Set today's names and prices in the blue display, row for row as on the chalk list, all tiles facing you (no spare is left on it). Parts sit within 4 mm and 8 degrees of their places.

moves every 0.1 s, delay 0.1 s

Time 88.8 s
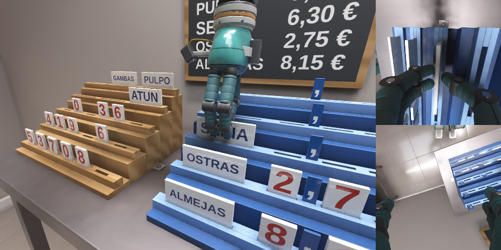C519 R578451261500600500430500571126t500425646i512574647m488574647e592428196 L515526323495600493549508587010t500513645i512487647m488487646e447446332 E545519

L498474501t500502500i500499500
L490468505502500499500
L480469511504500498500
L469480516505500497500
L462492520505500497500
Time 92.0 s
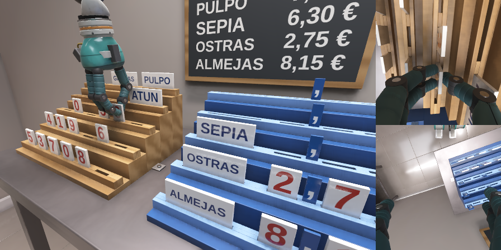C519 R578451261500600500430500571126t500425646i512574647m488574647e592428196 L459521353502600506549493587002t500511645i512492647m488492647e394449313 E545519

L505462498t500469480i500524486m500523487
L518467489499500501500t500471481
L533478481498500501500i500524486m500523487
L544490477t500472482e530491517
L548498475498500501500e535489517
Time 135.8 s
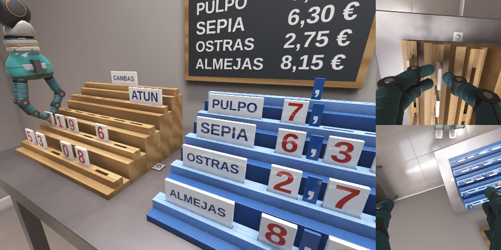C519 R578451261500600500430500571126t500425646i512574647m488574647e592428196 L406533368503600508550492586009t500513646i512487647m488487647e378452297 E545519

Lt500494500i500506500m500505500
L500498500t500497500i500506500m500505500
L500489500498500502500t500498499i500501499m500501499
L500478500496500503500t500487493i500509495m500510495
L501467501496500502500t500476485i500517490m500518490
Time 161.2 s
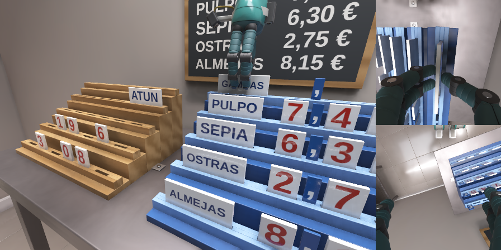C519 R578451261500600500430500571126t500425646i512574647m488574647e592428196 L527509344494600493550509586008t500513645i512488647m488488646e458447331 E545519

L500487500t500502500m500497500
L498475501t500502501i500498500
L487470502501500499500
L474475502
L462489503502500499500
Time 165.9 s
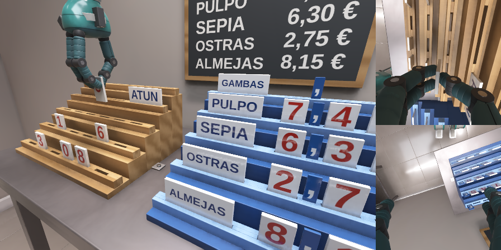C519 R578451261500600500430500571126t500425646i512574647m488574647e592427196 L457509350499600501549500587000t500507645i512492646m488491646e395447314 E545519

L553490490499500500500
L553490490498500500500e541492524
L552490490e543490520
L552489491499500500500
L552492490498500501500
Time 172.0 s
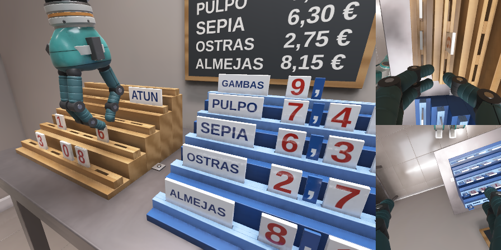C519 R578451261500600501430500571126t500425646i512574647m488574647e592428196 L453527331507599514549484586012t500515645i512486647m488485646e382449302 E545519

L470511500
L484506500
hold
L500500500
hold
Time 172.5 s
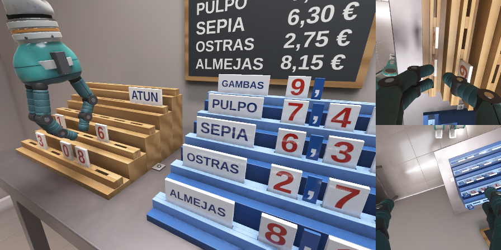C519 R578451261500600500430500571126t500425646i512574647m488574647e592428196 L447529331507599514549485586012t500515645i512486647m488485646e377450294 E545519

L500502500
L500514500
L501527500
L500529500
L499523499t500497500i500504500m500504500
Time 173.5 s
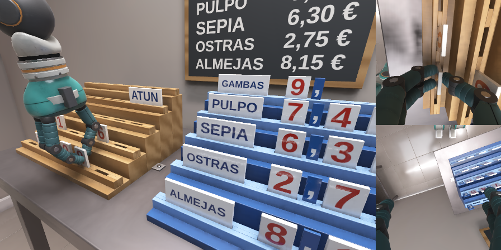C519 R578451261500600501430500571126t500425646i512574647m488574647e592428196 L447542331507599514549485586003t500511645i512491647m488491647e381449300 E545519

L501478502490500506500t500495498i500505498m500504498
L502467501492501505500t500483491i500514493m500512494
L505460499t500472483i500522488m500519489e496503496
L517462498499500500500t500471481i500524487m500522488
L532468498499500500500t500472482i500524487m500522488
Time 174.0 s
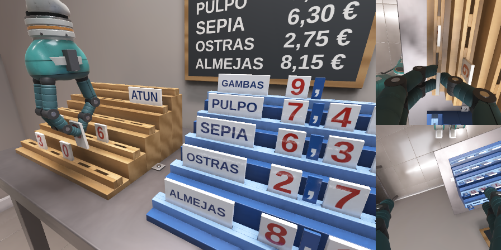C519 R578451261500600500430500571126t500425646i512574647m488574647e592428196 L450525331501600504550496586000t500508644i512493646m488493646e382450301 E545519

L544477499498500501500
L550483499t500473483
L551486498499500501500
L550486497499500501500
L550486497
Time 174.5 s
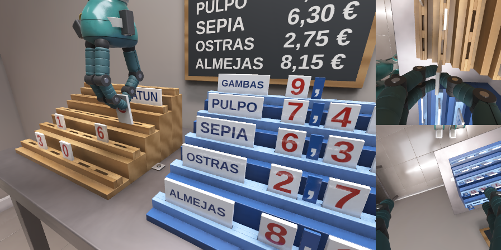C519 R578451261500600500430500571126t500425646i512574647m488574647e592427196 L476515330499600501550499586000t500508644i512493646m488493646e403447320 E545519

L550486497499500500500
L551486498498500500500e549491518
L551486498
L550486497499500500500
L549487497
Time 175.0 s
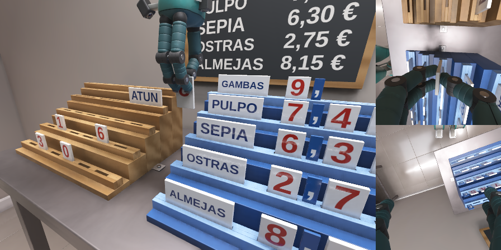C519 R578451261500600500430500571126t500425646i512574647m488574647e592428196 L507507328498600498550502586000t500508644i512493646m488493646e431443329 E545519

L550486498499500500500
L551486498499500500500
L550486497499500501500
L550486497e551494492
L550486498499500500500e550495489
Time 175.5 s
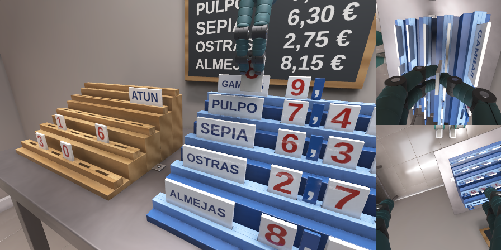C519 R578451261500600500430500571126t500425646i512574647m488574647e592428196 L532500327497600497550505586000t500508644i512493646m488493646e459441328 E545519

L550486498e550498485
L551487498499500500500
L549489497
L542495498
L532496499
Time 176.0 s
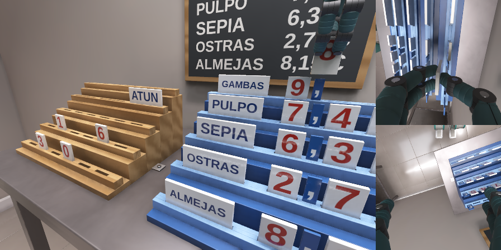C519 R578451261500600500430500571126t500425646i512574647m488574647e592428196 L560493325496600495550507586000t500508644i512493646m488493646e487442318 E545519

L517497500i500524486m500523487
hold
hold
hold
hold
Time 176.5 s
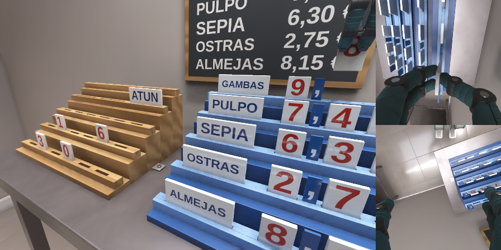C519 R578451261500600501430500571126t500425646i512574647m488574647e592428196 L562493325496600495550506586000t500508644i512493646m488493646e492443314 E545519

hold
L500515501498499501500
L500528501496499502500
L500529501
L500520500
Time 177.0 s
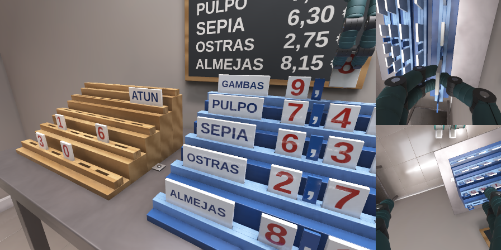C519 R578451261500600500430500571126t500425646i512574647m488574647e592428196 L562502325494599491549510587000t500508644i512493646m488493646e492448316 E545519

L499514500
L500511500500500500500
L500511500
L500510500
L500506500
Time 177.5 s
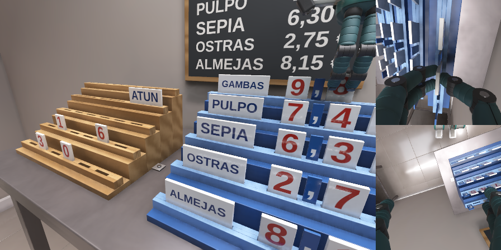C519 R578451261500600500430500571126t500425646i512574647m488574647e592428196 L562509325494599491549510587000t500508644i512493646m488493646e492451317 E545519

Lt500474484
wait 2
Lt500480489i500519491m500518491
L500501500t500493497i500507497m500506497
Lt500501500i500499500m500499500
Lt500502500i500498500m500498500
Lt500503500i500497500m500497500
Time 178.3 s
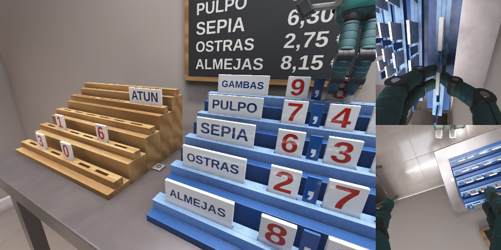C519 R578451261500600501430500571126t500425646i512574647m488574647e592428196 L562509325494599491549510587002t500510644i512491647m488491646e492451317 E545519

Lt500503500i500497500m500497500
hold
L500498500i500497500m500497500
L500486500t500501501i500497500
L498474500t500502501m500498500
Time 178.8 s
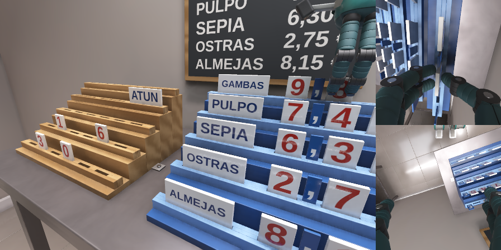C519 R578451261500600500430500571126t500425646i512574647m488574647e592428196 L562507325494599491549510587009t500513644i512487646m488487646e492450317 E545519

L488471501
L474476503501500500500
L461490504502500499500
L452505505502500499500
L448513505502500499500
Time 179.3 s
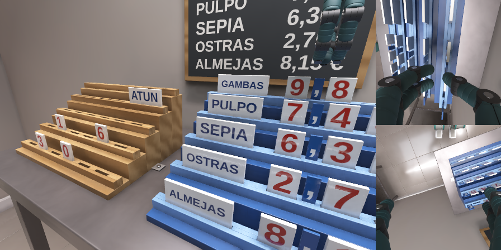C519 R578451261500600501430500571126t500425646i512574647m488574647e592428196 L546499327496600494549507587012t500515645i512486647m488486646e474443325 E545519

L448514505502500499500
L448514504t500501500e446498511
L448515505501500500500
L448515505502500499500
L448515505502500499500
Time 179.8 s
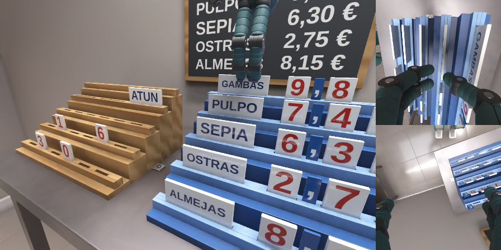C519 R578451260500600501430500571126t500425646i512574647m488574647e592428196 L521506329498600498549503587012t500516645i512486647m488486646e444443331 E545519

L448514505
L448514505501501500500
L448514505502501499500
L448515505502500499500
L448515505502500499500
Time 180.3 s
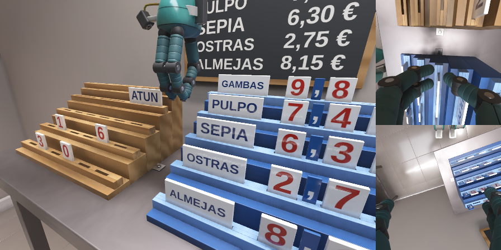C519 R578451261500600501430500571126t500425646i512574647m488574647e592428196 L492514332500600501550499587013t500516645i512486647m488486646e415446326 E545519

L449514505502500499500
L449514505502500499500
L448514505502500500500
L448514505502500500500
L449514505502500499500e462505463
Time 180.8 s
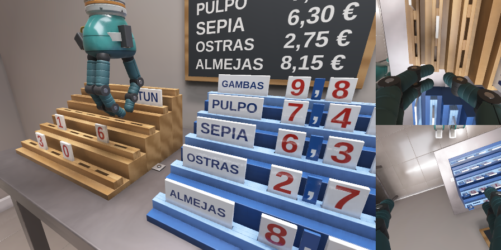C519 R578451261500600501430500571126t500425646i512574647m488574647e592428196 L461522335502600505550494587013t500516645i512486647m488486646e390448310 E545519

L449514505502500499500
L451514505502500499500
L458512504
L469509503
L483504502
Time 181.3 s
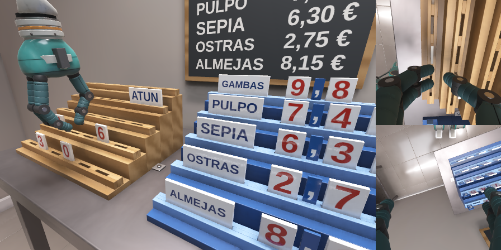C519 R578451261500600501430500571126t500425646i512574647m488574647e592428196 L437529337504600508550491586013t500516645i512486647m488486646e376450292 E545519

hold
hold
L501500500
hold
hold
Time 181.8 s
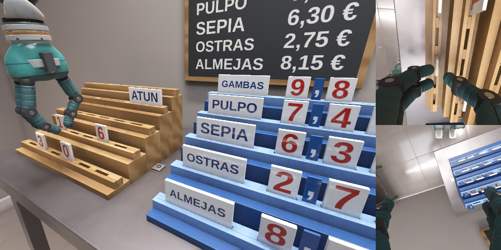C519 R578451261500600501430500571126t500425646i512574647m488574647e592428196 L435529338503600508550492586013t500516645i512486647m488486646e375450291 E545519

L501515500
L501529500
L500530500
L500523501t500496500i500504500m500504500
L500513500i500505500
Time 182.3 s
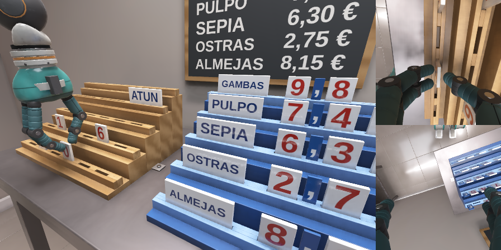C519 R578451261500600500430500571126t500425646i512574647m488574647e592428196 L435541338503600508550492586012t500515645i512486647m488486646e378449295 E545519

L500506500t500496500i500505500m500504500
Lt500495500i500505500m500505500
L500498500i500505500
L500489500498500501500t500501500i500502500m500505500e498503498
L500478501496500502500t500494497i500505497m500504498e498504498
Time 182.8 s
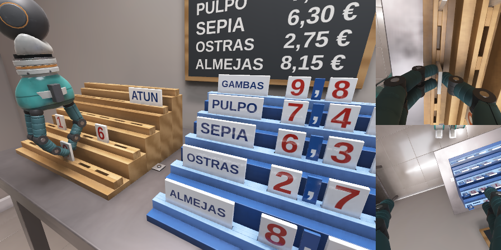C519 R578451261500600500430500571126t500425646i512574647m488574647e592428196 L435540337503600506550493586003t500511646i512491647m488491647e378450296 E545519

L501468501497500502500t500482490i500514493m500513493e497502495
L504461499t500471482i500521488m500520488e496501493
L518463497499500500500t500470481i500523487m500522487
L533469495498500500500t500472482
L544479494
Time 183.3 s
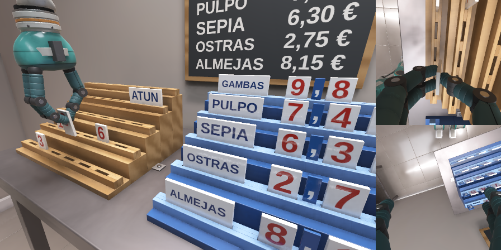C519 R578451260500600501430500571126t500425646i512574647m488574647e592428196 L443522337501600503550497587000t500508644i512493646m488493646e380450298 E545519

L549486494499500501500
L551488494499500501500t500473483
L550488493499500501500
L550488493
L550488494499500500500
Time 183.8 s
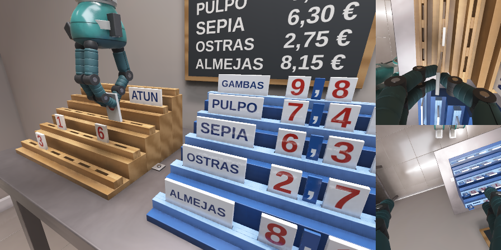C519 R578451261500600500430500571126t500425646i512574647m488574647e592428196 L473514333499600501550499587000t500508644i512493646m488493646e398447317 E545519

L551489493498500500500
L550489493e548494523
L550488493499500500500e548491518
L550488494
L550488494499500500500
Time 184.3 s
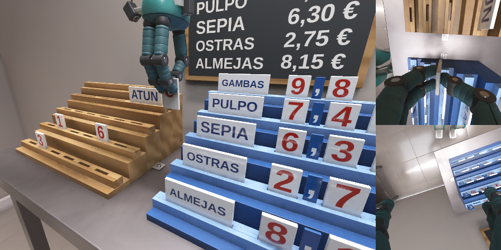C519 R578450261500600500430500571126t500425646i512574647m488574647e592427196 L501507329498600499550502587000t500508644i512493646m488493646e424444328 E545519

L550488493
L550489493499500500500
L550489494
L550488493499500500500
L550488493
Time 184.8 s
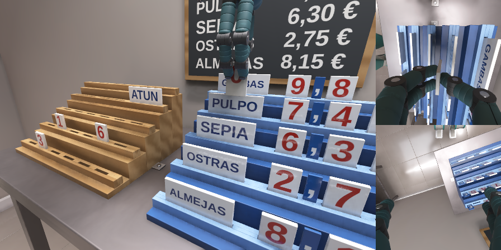C519 R578450261500600500430500571126t500425646i512574647m488574647e592427196 L526502326498600497550504587000t500508644i512493646m488493646e452442330 E545519

L550488493499500500500e551496489
L550488493e551496485
L550489494499500500500e551499481
L551490494
L551490494500500500500
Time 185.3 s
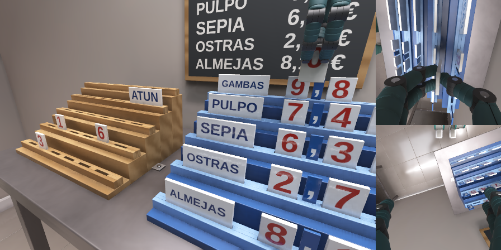C519 R578451260500600501430500571126t500425646i512574647m488574647e592428196 L553496322497600495550506587000t500508644i512493646m488493646e481442321 E545519

L549492494500500500500
L542494495500500500500
L532496496
L517499498
hold
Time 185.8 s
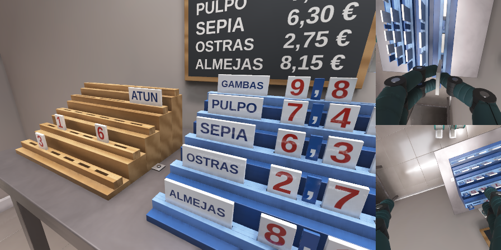C519 R578451261500600501430500571126t500425646i512574647m488574647e592428196 L573493319496600494550507586000t500508644i512493646m488493646e503446305 E545519

L500500502
hold
hold
L500514500499500500500
L499527500498500501500
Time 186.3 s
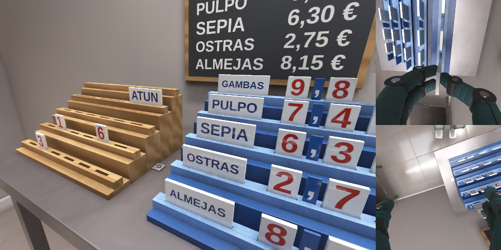C519 R578451260500600501430500571126t500425646i512574647m488574647e592428196 L573498319496600494550508586000t500508644i512493646m488493646e503447306 E545519

L499528501
L500520501
L500514500
L500512500
L500510500
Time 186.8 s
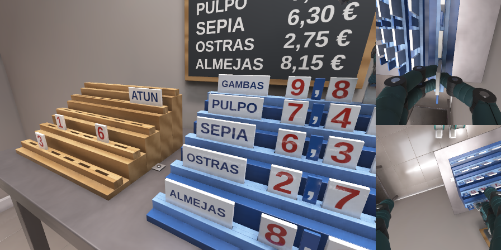C519 R578451260500600501430500571126t500425646i512574647m488574647e592428196 L573506319495600493550508586000t500508644i512493646m488493646e502452308 E545519

L500510500
L500506500
hold
hold
L500500500
Lt500479489i500518491m500517491
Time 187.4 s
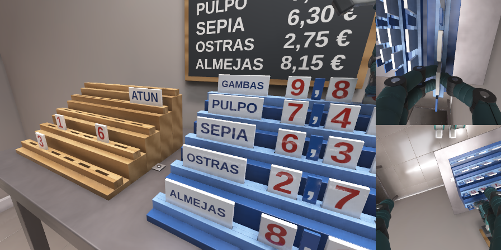C519 R578451261500600500430500571126t500425646i512574647m488574647e592428196 L573509319495600493550508586000t500509644i512493646m488493646e502453309 E545519

L500501500t500493497i500506498m500506498
L500501500t500501500i500499500m500499500
Lt500502500i500498500m500498500
Lt500503500i500497500m500497500
Li500497500m500497500
Lt500502500
L500500500i500497500m500497500
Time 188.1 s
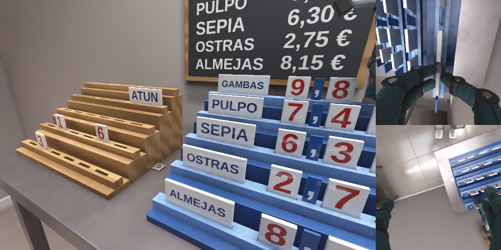C519 R578451261500600500430500571126t500425646i512574647m488574647e592428196 L572509319495600493550508586008t500513645i512488646m488488646e502453309 E545519

L500498500t500502500i500497500
L500490500t500502501m500498500
L500481499
L499473498m500499500
L497469495t500505500i500495500m500495500
L490471483t500513500i500487500m500487500
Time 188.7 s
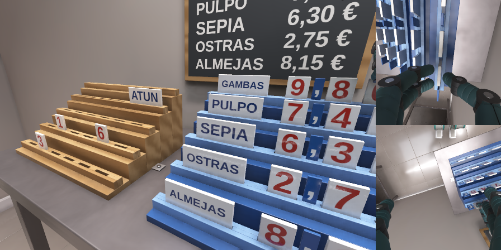C519 R578451261500600501430500571126t500425646i512574647m488574647e592428196 L572500319495600493550508586012t500515645i512486646m488486646e502448307 E545519

L483477471t500513500i500487500m500486500
L478485465t500510500i500490500
L478491462
L481496468
L486497477
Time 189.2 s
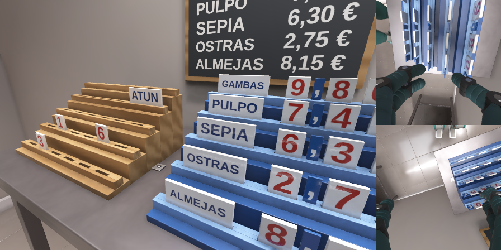C519 R578451261500600501430500571126t500425646i512574647m488574647e592428196 L562491301496600494550508586039t500529645i512473646m488472646e490439313 E545519

L493499488
hold
L500500500
hold
hold
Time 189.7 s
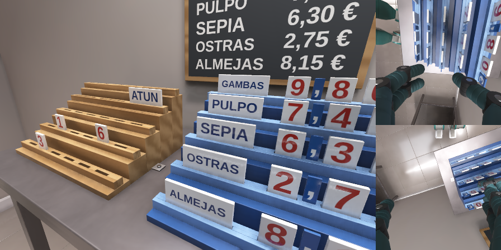C519 R578451261500600500430500571126t500425646i512574647m488574647e592428196 L560490298496600493550508586040t500529645i512472646m488472646e489438314 E545519

hold
hold
hold
hold
hold
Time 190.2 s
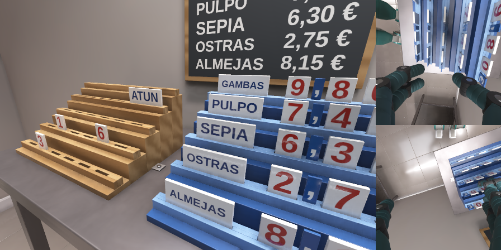C519 R578451261500600501430500571126t500425646i512574647m488574647e592428196 L560490298495600493550508586040t500529645i512472646m488472646e489438314 E545519

hold
hold
hold
hold
hold
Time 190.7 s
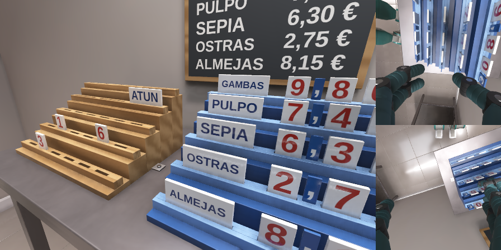C519 R578451261500600501430500571126t500425646i512574647m488574647e592428196 L560490298495600493550508586040t500529645i512472646m488472646e489438314 E545519

done
